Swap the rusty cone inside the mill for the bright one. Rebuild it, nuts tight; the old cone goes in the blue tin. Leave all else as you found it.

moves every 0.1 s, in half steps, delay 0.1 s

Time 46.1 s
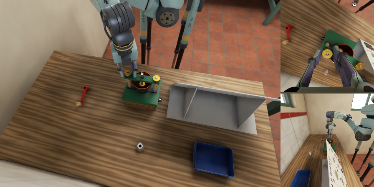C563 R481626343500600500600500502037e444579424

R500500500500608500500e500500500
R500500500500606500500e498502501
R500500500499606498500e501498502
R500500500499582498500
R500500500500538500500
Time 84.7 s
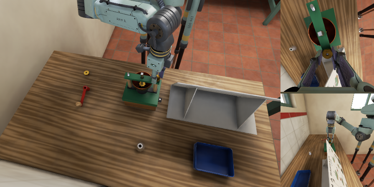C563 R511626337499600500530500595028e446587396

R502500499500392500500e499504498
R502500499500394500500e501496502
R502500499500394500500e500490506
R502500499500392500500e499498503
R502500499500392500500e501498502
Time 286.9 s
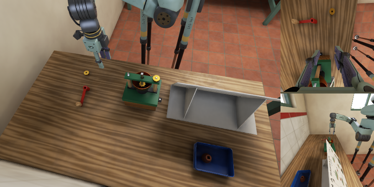C563 R448632364501600500518500598045e446591454

R420548536501464502500e502536532
R422554532501464502500e498548527
R426558531501462502500e498548522
R432558528500464500500e500544522
R439560525498464501500e501542517
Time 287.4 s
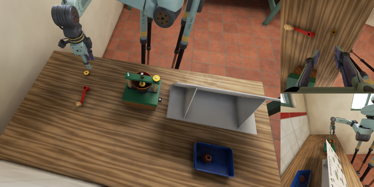C563 R427647374501600500483500598045e446603461

R448564522499464503500e501538513
R459564517501468502500
R475556508501474502500
R488548503499480503500
R496532500499488503500
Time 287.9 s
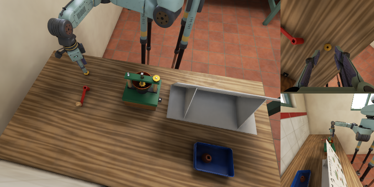C563 R415663378501600500455500589045e446613463

R500518500
R502508499
hold
hold
hold
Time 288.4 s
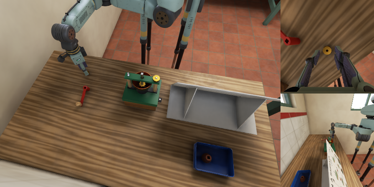C563 R415667379500600500452500588045e446614463

hold
R500508500
R500516500
R500524500502500499500e499502498
R500526500
R499520498
R500514500
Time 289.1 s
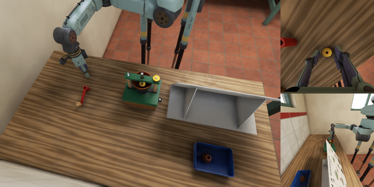C563 R415672378500600500452500588045e446616463

hold
hold
R500500500500500500474
hold
hold
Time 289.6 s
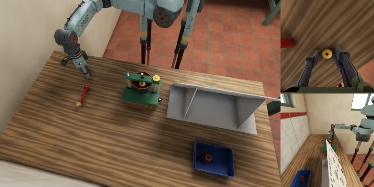C563 R415674379500600500452500588042e446617463

hold
hold
hold
hold
hold
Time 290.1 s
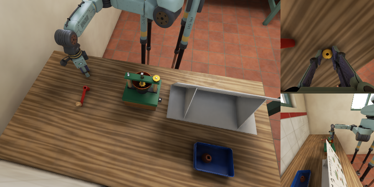C563 R415674379500600500452500588028e446617463

R500498500
R500494500
R500488500
R500488500
R500490500
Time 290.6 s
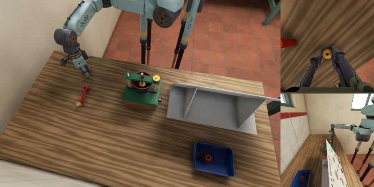C563 R415672379500600500452500588028e446616463

hold
hold
hold
R507488495500492500500
R518472490500484500500
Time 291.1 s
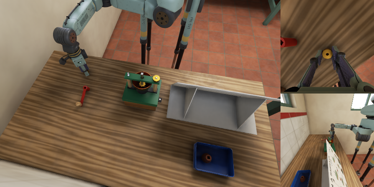C563 R416670378500600500450500587028e446615463

R535452481500476500500
R553438471500468500500e495470487
R563434465500466500500e493462477
R571432462501466497500e492462475
R576430460501466497500e490464465
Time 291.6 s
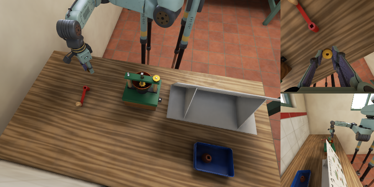C563 R431654370500600500427500569028e444607458

R573432461500468500500e495446467
R573436461499468498500e501432465
R578434459501468497500e499438457
R576436460499468498500e496458450
R577438457499468498500e495468446
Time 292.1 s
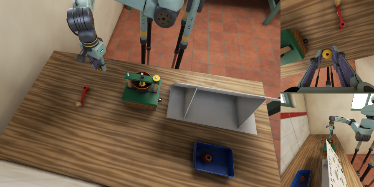C563 R452635359500600500410499543028e443592447

R577440457500468500500e497466441
R578442459502468499500e499466435
R580444458502466499500e502466432
R574452460499466498500e505472433
R565464464499470498500e504480442
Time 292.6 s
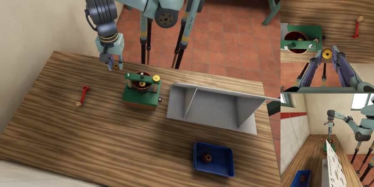C563 R473620348499600501401499513028e444583429

R555478471499472498500e504488448
R535502481500478500500
R516518491500486500500
R505522496
R499516498499498498500
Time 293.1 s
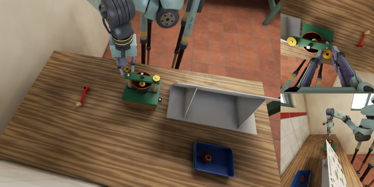C563 R481620343499600501400499495028e443583421

R500508500
hold
hold
hold
R500500500499500503500
R501502502
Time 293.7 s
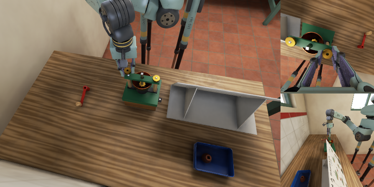C563 R481622343499600500400499495028e443584421

R501504502
R500504500
R500506500
R500508500
R500508500
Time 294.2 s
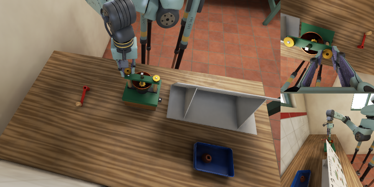C563 R482623343499600500400499495028e443585421

Re501498502
R500502500
hold
hold
R500504500
R500508500
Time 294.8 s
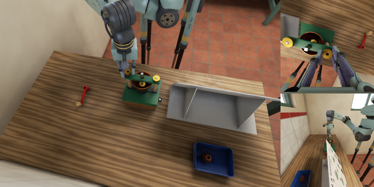C563 R482624343499600500400499495028e443585422

R500510500
R500508500
hold
R500500500
hold
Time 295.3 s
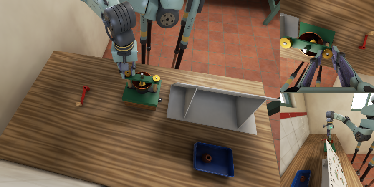C563 R482626343499600500400499495028e442586421

hold
R500500500500542500500e508476510
R500500500500586500500e518452518
R500500500500602500500e514466512
R499500498500604500500e507484506
R499500498500604500500e499500498
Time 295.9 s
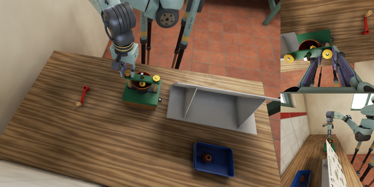C563 R482626343500600501416499554028e445579424

R499500498500602500500e500500500
R499500498500604500500e500500500
R498500501500604500500e499504498
R498500501500604500500e501498502
R498500501500604500500e500502500
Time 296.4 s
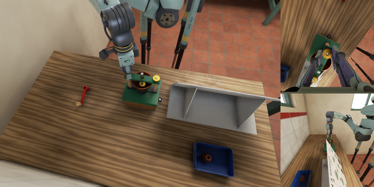C563 R481626343500600501497499600028e445579424

R498500501500602500500e501500502
R498500501500602500500e501500502
R498500501500602500500e498504501
R498500501500602500500e502498504
R498500501500602500500e499502503
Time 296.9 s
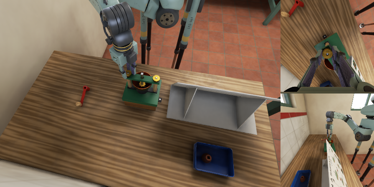C563 R481626343501600500581499559028e445579425

R498500501500604500500e501498502
R498500501500602500500e501498502
R498500501500602500500e499502503
R498500501500604500500e498504501
R501500502500604500500e498506501
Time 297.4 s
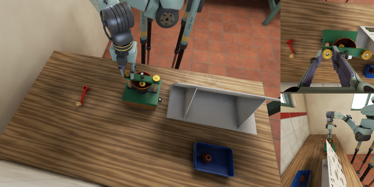C563 R481626343501600500594499466028e445579425

R501500502500604500500e497506499
R501500502500600500500e501496502
R501500502500602500500e500500500
R500500500500604500500e501498502
R500500500500600500500e501498502
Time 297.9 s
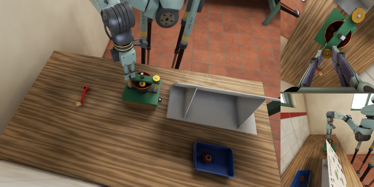C563 R481626343500600499523499403028e445580425

R500500500500602500500e498502501
R500500500500604500500e502496499
R500500500500598500500e497504499
R500500500500560500500e494512496
R500500500500520500500
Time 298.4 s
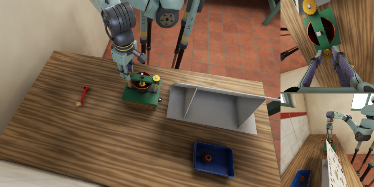C563 R481626343499600500437499422028e444580424

hold
hold
R500500500500500500510
R500500500500500500509
hold
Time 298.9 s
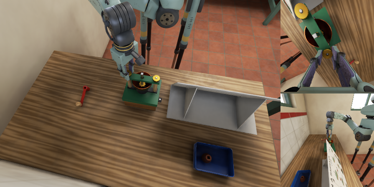C563 R481626343499600500434499425032e444580424

hold
R500500500500492500500
R500500500500454500500
R500500500500414500500
R500500500500396500500e485542485
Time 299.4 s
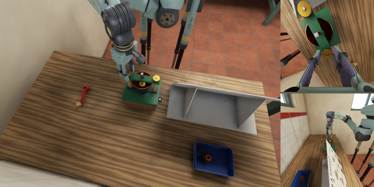C563 R482626343499600499455499411037e442586422

R500500500500396500500e496514495
R500500500500392500500e501498502
R500500500500392500500e500502500
R500500500500396500500e501498502
R500500500500394500500e500500500
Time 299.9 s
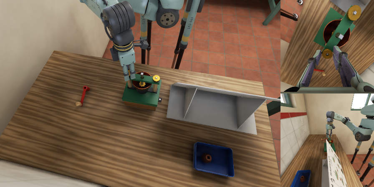C563 R482626343501600499550499414037e442588422

R500500500500392500500e500498500
R500502500500392500500e500498500
R500500500500394500500e499502498
R500500500500396500500e500498500
R500500500500392500500e499500498
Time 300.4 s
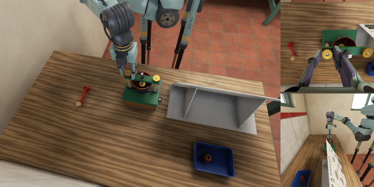C563 R481626343501600500600499498037e442588421

R500500500500394500500e500500500
R500500500498392501500e503496501
R500500500498394501500e500500500
R500500500500394500500e501496497
R500500500500394500500e501498497
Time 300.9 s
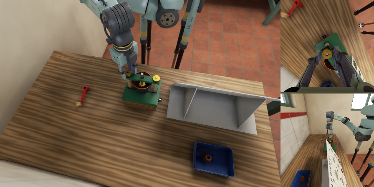C563 R481626343501600500555499583037e442587421

R500500500500392500500e501498497
R500500500500396500500e502496499
R500500500500394500500e499502498
R500500500500394500500e501496502
R500500500500394500500e497506499
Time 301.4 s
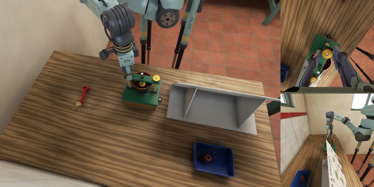C563 R481626343500600501457499590037e442587421

R500500500500394500500e499502498
R499500498500392500500e498504501
R500500500498392501500e500500504
R500500500500392500500e494518496
R498500501500400500500e490534487
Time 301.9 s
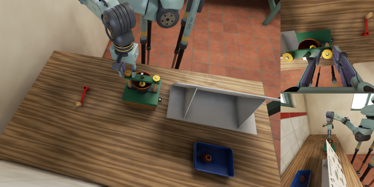C563 R481626343499600500401499512037e441589420

R499500498500438500500
R502500499500480500500
hold
R500500500500500500482
hold
